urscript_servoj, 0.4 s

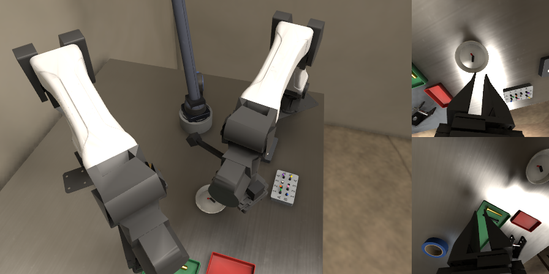R joints 10 11 96 78 90 12, 313 -244 110, -9 -2 -100, 3 100 -2, 16. L joints 52 36 71 74 90 68, 277 -45 62, -1 1 -100, -27 96 1, 19. Camera 588 -235 663, -59 27 -76, 42 91 0
servoj([0.1806, 0.1979, 1.6696, 1.3640, 1.5722, 0.2150]) # right
rq_move(202) # right
servoj([0.9081, 0.6225, 1.2416, 1.2922, 1.5650, 1.1836]) # left
rq_move(191) # left

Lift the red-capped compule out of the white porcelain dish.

servoj([0.9328, 0.6693, 1.2404, 1.2471, 1.5683, 1.2577]) # left
